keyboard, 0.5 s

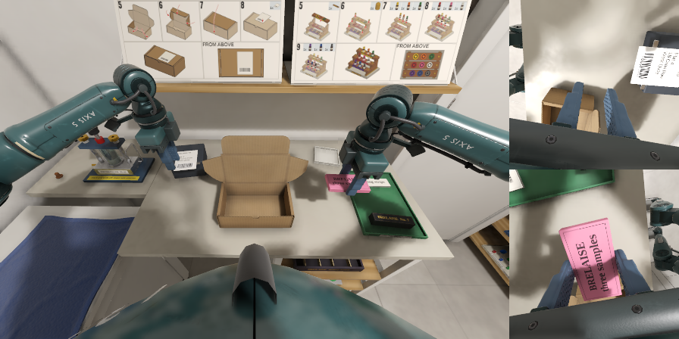R 240 373 317, 1 100 1, -5 1 -100, 51. L -226 359 381, 6 100 -2, 1 2 100, 28. Base. Head 0 46. Camera 545, 0 72 70, 100 0 0

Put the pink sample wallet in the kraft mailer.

R> a119 f15 w2 q1 x1
